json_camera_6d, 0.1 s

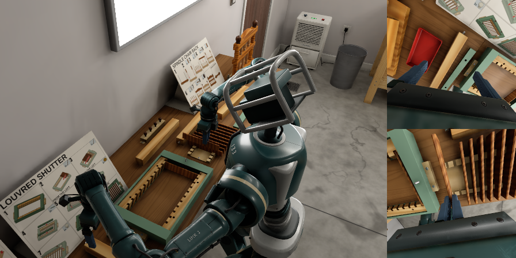R 55 53 1475, -6 82 57, 46 -49 74, 6. L -290 308 1023, -3 78 63, 21 -61 76, 110. Base. Camera 1075, 3 -78 -63
{"right": {"position": [0.055, 0.053, 1.475], "rotation": [-0.884, -0.307, 0.352, 0.464, -0.488, 0.740], "gripper": 0.006}, "left": {"position": [-0.290, 0.308, 1.023], "rotation": [-0.978, -0.153, 0.142, 0.207, -0.612, 0.763], "gripper": 0.110}, "base": [0.000, 0.000, 0.000]}

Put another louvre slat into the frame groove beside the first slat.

{"right": {"position": [0.027, 0.068, 1.444], "rotation": [-0.884, -0.306, 0.352, 0.449, -0.354, 0.820], "gripper": 0.000}, "left": {"position": [-0.291, 0.308, 1.024], "rotation": [-0.978, -0.153, 0.143, 0.207, -0.612, 0.763], "gripper": 0.110}, "base": [0.000, 0.000, 0.000]}
